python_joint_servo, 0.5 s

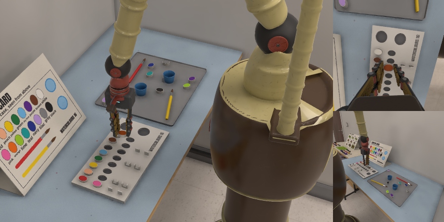R joints -4 26 47 92 -3 14 98, 506 35 92, 0 -1 -100, -100 2 0, 30. Torso joints 385. Base. Camera 63 1256 1284, 17 -74 -65, -97 -23 1
arm.servo_j([-0.078, 0.461, 0.818, 1.605, -0.044, 0.249, 1.711])
arm.gripper.move(0.030)
torso.move(0.385)
base.move(0.000, 0.000, 0.000)

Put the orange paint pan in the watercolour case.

arm.servo_j([-0.335, 0.565, 0.769, 1.485, 0.016, 0.311, 2.073])
arm.gripper.move(0.026)
